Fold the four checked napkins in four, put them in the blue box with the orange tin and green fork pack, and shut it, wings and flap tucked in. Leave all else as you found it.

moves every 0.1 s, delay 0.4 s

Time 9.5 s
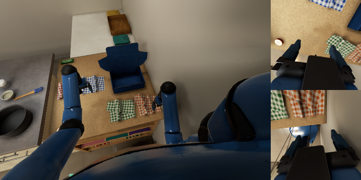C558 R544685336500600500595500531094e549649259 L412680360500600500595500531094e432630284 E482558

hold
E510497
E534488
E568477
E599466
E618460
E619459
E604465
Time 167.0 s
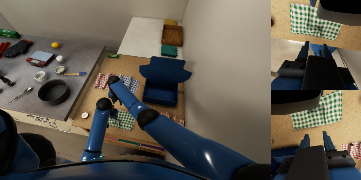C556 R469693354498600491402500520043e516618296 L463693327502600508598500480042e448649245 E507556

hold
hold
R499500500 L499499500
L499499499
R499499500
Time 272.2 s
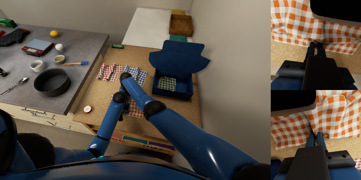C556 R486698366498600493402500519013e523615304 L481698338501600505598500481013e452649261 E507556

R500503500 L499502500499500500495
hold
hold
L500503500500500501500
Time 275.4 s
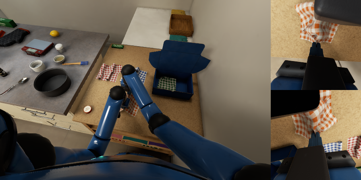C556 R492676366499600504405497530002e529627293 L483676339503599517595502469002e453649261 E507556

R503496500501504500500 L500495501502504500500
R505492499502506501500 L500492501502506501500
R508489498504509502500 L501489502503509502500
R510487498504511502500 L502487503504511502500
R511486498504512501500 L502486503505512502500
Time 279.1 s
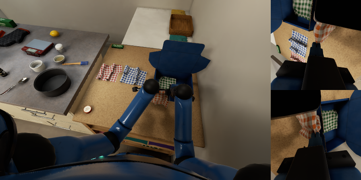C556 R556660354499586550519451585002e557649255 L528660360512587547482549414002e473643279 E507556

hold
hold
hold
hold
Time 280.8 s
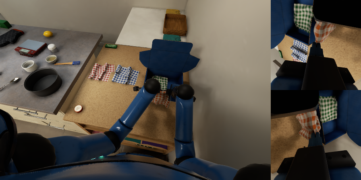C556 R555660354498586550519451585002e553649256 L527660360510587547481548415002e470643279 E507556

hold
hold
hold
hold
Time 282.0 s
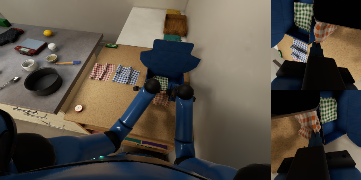C556 R557660354499586550519451585002e557648255 L528660360511587547482548414002e473643279 E507556

R500499500e500515511 Le506513506
Re500516512 L500499500e506514507
Re500516513 Le507515507
Re500516513 Le507514507
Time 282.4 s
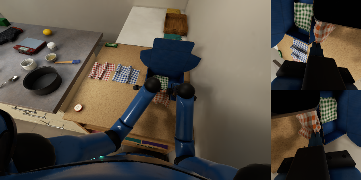C556 R557656354500586550519451585002e557649258 L529656360512587547482549414002e475643281 E507556

Re500515513 Le506513507
Re500513512 Le506512506
R500500500e500510510 Le505510505
Re500508507 L500501500e504507504
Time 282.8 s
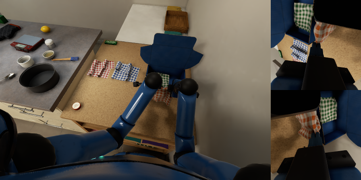C556 R557647354499586550519451585002e557648263 L528647360511587547482549415002e477641284 E507556

Le502504502
hold
L500500499
L500500499
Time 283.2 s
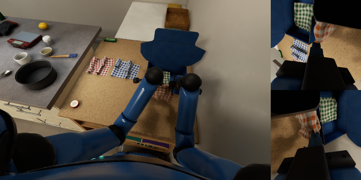C556 R557641354499586550519451585002e557646268 L528641360511587547482549414002e479639286 E507556

hold
hold
hold
hold
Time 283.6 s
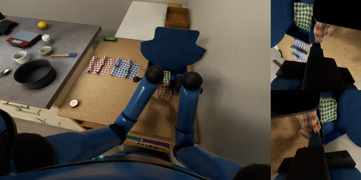C556 R557640354499586550519451585002e557645268 L528640360511587547482548414002e480638286 E507556

hold
hold
R500500502 L500500502
R501501505 L500501505
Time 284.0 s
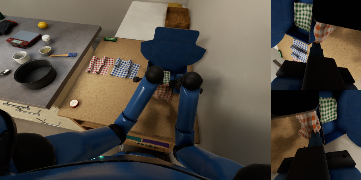C556 R557640354499586550519451585002e557645268 L528640360511587547482548414002e480638286 E507556

R501502509 L500502509
R501502513 L500502513
R501502516 L500502515
R501503518 L501503517
R501504518500499500500 L502503518
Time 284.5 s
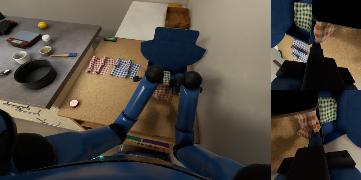C556 R557640357499586550519451585002e557645270 L528641362511588547482548414002e480638287 E507556

R502504518 L502503517500500500500
R503504517499500501500 L502504517499500500500
R503504517498500501500 L502505517498500500500
R503504517498500500500 L503504518
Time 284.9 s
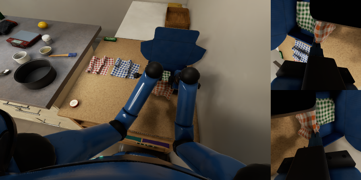C556 R557642364499587550518451585002e557643274 L529642370511588547482548414002e481636291 E507556

R503504517498500500500 L503504517499500500500
R504505517 L504505517498500500500
R504506517499500500500 L504506516498500501500
R503506516 L503506516
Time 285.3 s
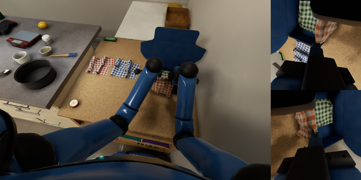C556 R559644372498588548518453587002e558640280 L530644378511589545482546413002e482632296 E507556

R503507515499501500500 L503507516499501500500
R503508515 L503508516
R503509516499500500500 L503509515
R503510515 L502510515500500500500
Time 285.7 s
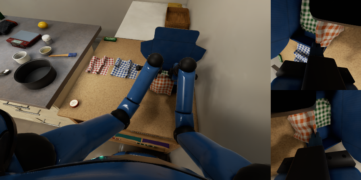C556 R560647380498589546518455588002e559638286 L532647385510590543482544412002e484628301 E507556

R503511515 L503510515
R503512514 L503511514
R503511513 L502512513500500500500
R502512512 L502512512
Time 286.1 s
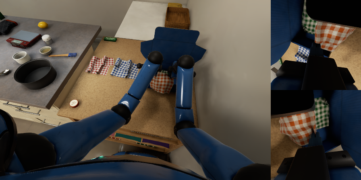C556 R562651387498590544518457588002e559635290 L533651392511590542481543412002e485625305 E507556

R502513512 L502513512
R502513512501500500500 L502513512501500500500
R502513512 L502514512
R502514512502500500500 L502514512502500500500
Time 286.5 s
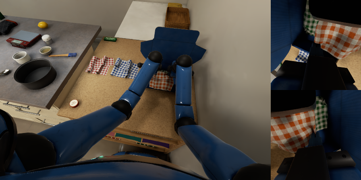C556 R563657393498590544519457588002e560633293 L534657398510591541481542411002e486621309 E507556

R503513512 L502512513502500499500
R503512513503500500500 L503512513502500499500
R503511514504500500500 L503511514503500500500
R503511515504500499500 L503511514504500500500
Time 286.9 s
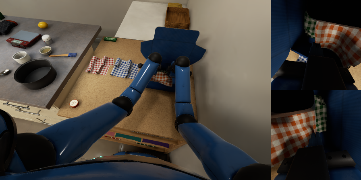C556 R564663398498589545519456588002e560631295 L535663404510590543481544412002e487618312 E507556

R503509515504501499500 L503509515505500499500
R502507514504501500500 L502508514504500499500
R502506513504500500500 L502505512503500499500
R502504509 L502503509503500500500
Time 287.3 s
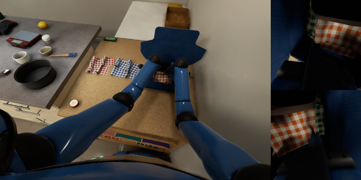C556 R565668405499587549518452586002e561630297 L536669410511588546482548414002e488613315 E507556

R501502505502500500500 L502502506
R501500503
L500500500
hold
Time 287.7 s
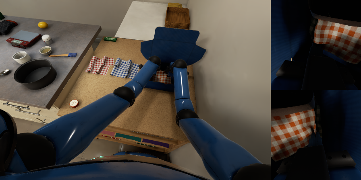C556 R566671410499585553518448583002e561628299 L537672416512585551482552416002e490608318 E507556

hold
hold
hold
L501500501
hold
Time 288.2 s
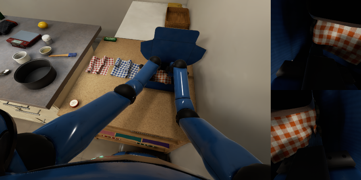C556 R566672411499584554518447583002e561627300 L538672417512585551482553417002e490606319 E507556

hold
hold
hold
hold
R500500500500500500514 L500499499500500500514
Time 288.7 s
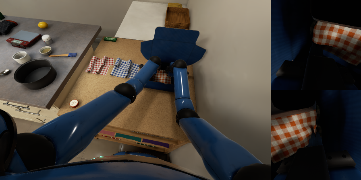C556 R566672411499584554518447583002e561627300 L538672417511585551482553417002e491605320 E507556

hold
L500500500
hold
hold
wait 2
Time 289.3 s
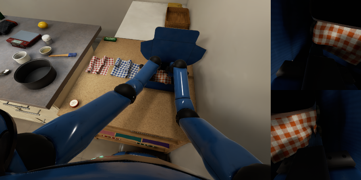C556 R566672411499584554518447583004e561627300 L538672417512585551482552417002e490606320 E507556

hold
hold
hold
R500498502 L500498502501500500500
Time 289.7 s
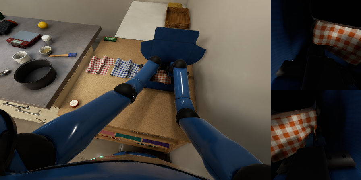C556 R566672411499584554518447583016e561627300 L538672417511585551482552417016e490605320 E507556

R500495505501500499500 L500496505
R501492507 L501492507501501499500
R501489506 L501488506
R501483503498500500500 L500483503499500500500
R500479500497500500500 L500479500497500501500
R499479497497500500500 L499478498496500501500
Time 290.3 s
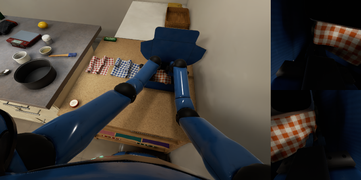C556 R566670413500583555518446582016e561626301 L538671418512585552482553417016e491603321 E507556

R499479495496500501500 L499479495496500500500
R498479492496500501500 L498480492496500500500
R498480490496500500500 L497481489496500501500
R497482488495500500500 L497481488496500501500
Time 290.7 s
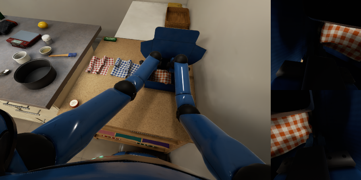C556 R567663414500585553518448584016e561623304 L538663419512586550481551416016e491602322 E507556

R497482487496500501500 L498483486496500501500
R497484486497500501500 L498484486497500500500
R498486486497500500500 L498485486497500500500
R497487485 L497487485
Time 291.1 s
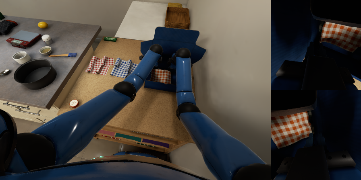C556 R566654410499588547518454587016e561622305 L537654415511589545481546413016e490605320 E507556

R496487484498500500500 L497487484
R496488482 L496489482499500501500
R497489482 L497489482498500501500
R497491482499500500500 L497491482
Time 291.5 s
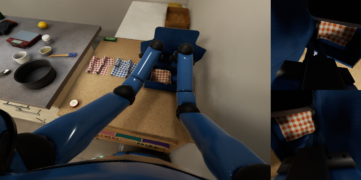C556 R565647404498590543519458589016e561624304 L536647409511591540481542411016e489609318 E507556

R497492484498500501500 L497492484499500500500
R497495488 L497496488
R499497493 L499497493499500500500
R499499497 L499499496
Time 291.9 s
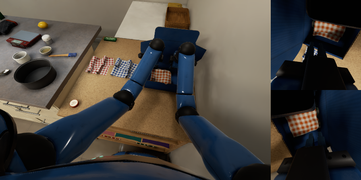C556 R563642396499591542519459589016e560627301 L535642402510591539481540411016e488614314 E507556

R500500499
L500500500
hold
hold
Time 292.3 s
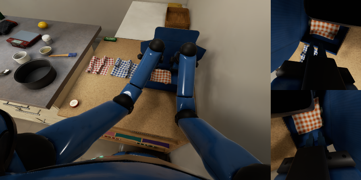C556 R562640392498591541519460590016e560628299 L534640397511592538481540410016e488617312 E507556

hold
B500503500
B501513500
B503528500
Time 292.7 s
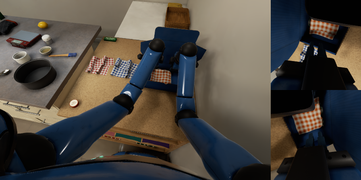C556 R562640392498591541519460590016e560628299 L534640397510592538481539410016e488616312 E507556

B504542500
B504551500
B504556500
B505556500
B504552500
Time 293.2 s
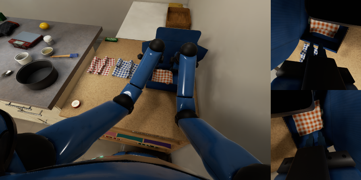C556 R561640392497591541519460590016e555628301 L533640397510592538480539410016e483616313 E507556

R503500499500500500500 B503543500
B503531500
B502518500
hold
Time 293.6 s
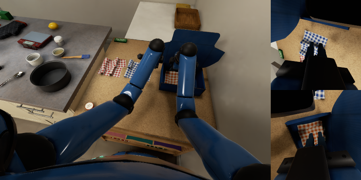C556 R563640392498591541519460590016e558628300 L534640397511592538481539410016e486616313 E507556

hold
hold
hold
hold
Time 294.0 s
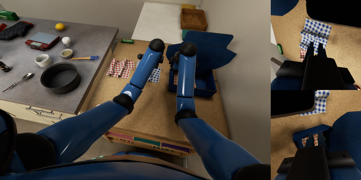C556 R563640391498591540519460590016e561628299 L534640397511592538481539410016e489616312 E507556

hold
hold
hold
hold
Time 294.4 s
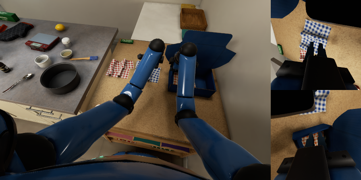C556 R562640392498591541519460590016e559628300 L534640397510592538481539410016e487616313 E507556

R500501500 L500501500
R499507500e500508500 L499508500e500508500
R499515500e500516500 L499515500e500516500
R500518500e500519500 L500518500e500519500
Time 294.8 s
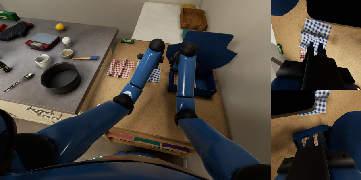C556 R562640391498591541519460590016e560628299 L534640397510592538481539410016e488616312 E507556

R501514500e500515500 L501513500e500515500
Re500508500 L500506499e500508500
R500500499 L500500499
hold
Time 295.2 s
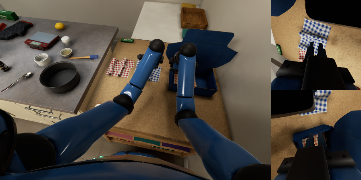C556 R562640392498591541519460590016e560629299 L534641397510592538481539410016e488618312 E507556

hold
hold
R498502501499500500500 L496503501499500500500
R495504501497500500505 L491504501497499501505
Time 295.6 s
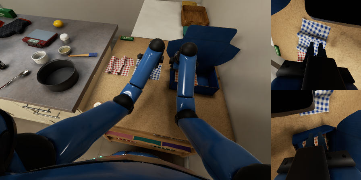C556 R562640391498591541519460590016e560628299 L534640397510592538481539410016e488616312 E507556

R490507501495499499500 L484506502495499501500
R486509501493499499510 L479509503493499501510
R483511502491499499500 L474512504491498502500
R482512503490498499514 L471512505491497502504
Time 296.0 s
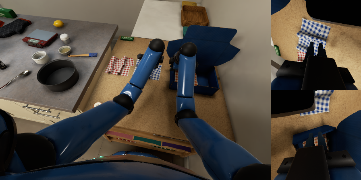C556 R561641392498592539519462590016e559627300 L532641397510592537481538410016e487616313 E507556

R482513502489498500500 L470513505490497502500
R482513502489499500504 L470513504490498503505
R482513502490499499500 L470512504490498503500
R482512502490498499504 L471512504490498502504
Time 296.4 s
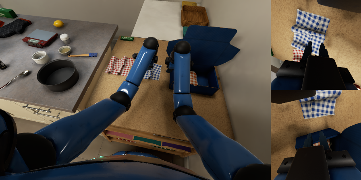C556 R555645393499596528517472595031e556623305 L523645399507596526482527405030e483615317 E507556

R484511502491498499500 L473511504491498502500
R486509501492499499500 L477509503493498502500
R490506501494499500500 L483506502495499501500
R494503501497499500500 L489504501496499501500
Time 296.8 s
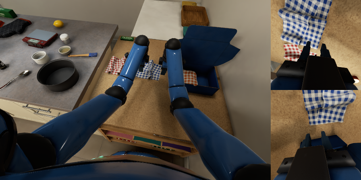C556 R547651393499599512514488598039e552615311 L509651401503599511485511402039e478610323 E507556

R497501500499500500500
L499500499
R500500499
hold
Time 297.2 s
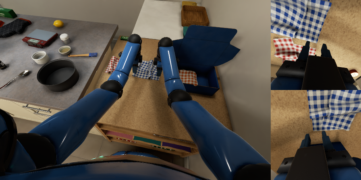C556 R542655394500600501512499599039e550609315 L500655402501600501487501401039e475606327 E507556

hold
hold
hold
R499499500 L499499500
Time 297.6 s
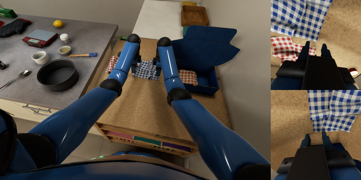C556 R541655394500600500513500599039e549609316 L499655402500600500488500401039e474606327 E507556

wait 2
R500500500 L500500500
hold
R501501500 L501501500
R501502501500501500500 L502502501500501498500
